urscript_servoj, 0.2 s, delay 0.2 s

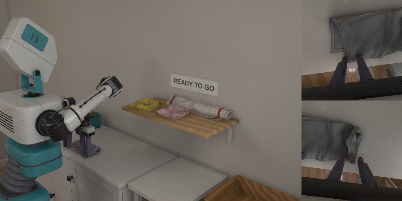R joints 114 3 -121 109 -73 56 95, 338 15 67, 0 0 -100, -1 -100 0, 40. L joints 84 53 -95 125 -91 86 72, 326 197 56, -14 0 -99, 0 -100 0, 30. Torso joints 305. Base. Camera -529 -1360 839, 68 68 -29, 71 -71 -1
servoj([1.9936, 0.0475, -2.1058, 1.8990, -1.2741, 0.9775, 1.6501]) # right
rq_move(175) # right
servoj([1.4692, 0.9200, -1.6631, 2.1749, -1.5891, 1.5040, 1.2522]) # left
rq_move(196) # left
set_torso([0.305])
set_base([0.000, 0.000, 0.0000])

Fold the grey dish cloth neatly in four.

servoj([1.9928, 0.0477, -2.1055, 1.8966, -1.2726, 0.9788, 1.6474]) # right
servoj([1.4592, 0.9135, -1.6686, 2.1625, -1.5954, 1.4995, 1.2460]) # left
rq_move(202) # left
set_base([0.000, 0.000, -0.0003])
